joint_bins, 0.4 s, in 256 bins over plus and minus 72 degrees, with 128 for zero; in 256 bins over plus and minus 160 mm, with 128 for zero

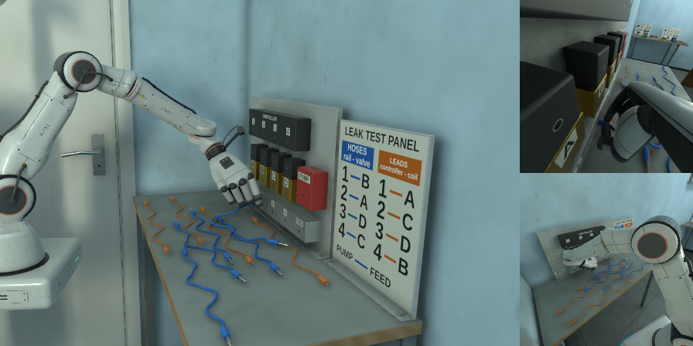R joints -32 26 95 -72 70 126, 706 200 44, 45 11 -89, 24 -97 1, 0, tips 24 51 154, 26 79 157, 9 64 89, -15 62 79, -32 60 72. Torso joints 404. Base. Camera 545 -1131 436, 12 97 -21, 99 -12 2

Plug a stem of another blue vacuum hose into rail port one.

128 128 128 128 128 128 23 129 122 128 127 137 127 128 126 135 128 128 132 129 126 132 128 128 128 128
